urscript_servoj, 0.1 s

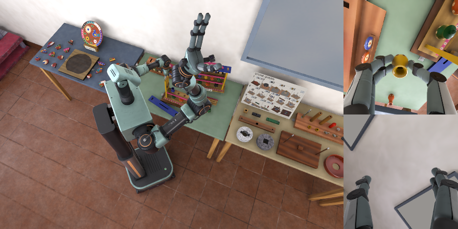R joints 103 -10 102 -35 -41 -76, 321 -258 2087, 22 -31 93, 15 95 28, 126, tips 0 -75 146, 12 74 147, -12 74 147. L joints 10 32 66 34 -80 51, 439 488 890, -1 -3 -100, -45 -89 3, 27, tips 0 23 145, 12 -23 147, -12 -21 146. Torso joints 921. Base. Camera 61 -634 2553, 15 41 -90, 92 -39 -3
servoj([1.8040, -0.1736, 1.7742, -0.6146, -0.7103, -1.3276]) # right
rq_move(0) # right
set_thumb([0.000, -0.075, 0.146]) # right
set_index([0.012, 0.074, 0.147]) # right
set_middle([-0.012, 0.074, 0.147]) # right
servoj([0.1677, 0.5671, 1.1547, 0.5922, -1.3990, 0.8816]) # left
rq_move(200) # left
set_thumb([0.000, 0.023, 0.145]) # left
set_index([0.012, -0.023, 0.147]) # left
set_middle([-0.012, -0.021, 0.146]) # left
set_torso([0.921])
set_base([0.000, 0.000, 0.0000])

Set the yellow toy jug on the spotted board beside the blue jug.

servoj([1.8044, -0.1734, 1.7747, -0.6136, -0.7106, -1.3286]) # right
servoj([0.2444, 0.4875, 1.1840, 0.4991, -1.4819, 0.8606]) # left
rq_move(230) # left
set_thumb([0.000, 0.014, 0.142]) # left
set_index([0.012, -0.015, 0.145]) # left
set_middle([-0.012, -0.016, 0.145]) # left
